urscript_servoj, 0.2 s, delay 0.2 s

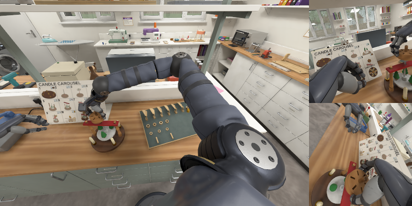R joints 100 35 -104 101 71 -51 44, 579 -65 217, 1 -1 -100, 85 53 0, 69, tips 15 6 124, 24 91 125, 7 90 125, -10 42 56, -22 42 51. L joints 65 33 -53 52 122 -61 -42, 685 152 211, -9 -62 -78, -69 60 -40, 5, tips 15 -37 125, 21 -57 126, 4 -57 126, -12 -57 122, -28 -60 109. Torso joints 781. Base. Head -41 43. Camera 113 -55 637, 55 -48 -68, -66 -75 0
servoj([1.7446, 0.6116, -1.8234, 1.7686, 1.2373, -0.8872, 0.7608]) # right
rq_move(71) # right
set_thumb([0.015, 0.006, 0.124]) # right
set_index([0.024, 0.091, 0.125]) # right
set_middle([0.007, 0.090, 0.125]) # right
set_ring([-0.010, 0.042, 0.056]) # right
set_little([-0.022, 0.042, 0.051]) # right
servoj([1.1263, 0.5673, -0.9334, 0.9011, 2.1365, -1.0654, -0.7283]) # left
rq_move(242) # left
set_thumb([0.015, -0.037, 0.125]) # left
set_index([0.021, -0.057, 0.126]) # left
set_middle([0.004, -0.057, 0.126]) # left
set_ring([-0.012, -0.057, 0.122]) # left
set_little([-0.028, -0.060, 0.109]) # left
set_torso([0.781])
set_base([0.000, 0.000, 0.0000])
set_head([-0.7225, 0.7501])

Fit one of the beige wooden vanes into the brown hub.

servoj([1.7921, 0.6159, -1.7844, 1.7641, 1.3113, -0.9369, 0.7183]) # right
rq_move(17) # right
set_thumb([0.015, -0.005, 0.124]) # right
set_index([0.024, 0.099, 0.125]) # right
set_middle([0.007, 0.099, 0.125]) # right
set_ring([-0.010, 0.040, 0.062]) # right
set_little([-0.021, 0.040, 0.057]) # right
servoj([1.1266, 0.5669, -0.9334, 0.9003, 2.1365, -1.0656, -0.7286]) # left
rq_move(241) # left
set_thumb([0.015, -0.036, 0.125]) # left
set_little([-0.028, -0.059, 0.109]) # left
set_base([0.000, 0.000, -0.0002])
set_head([-0.7209, 0.7508])
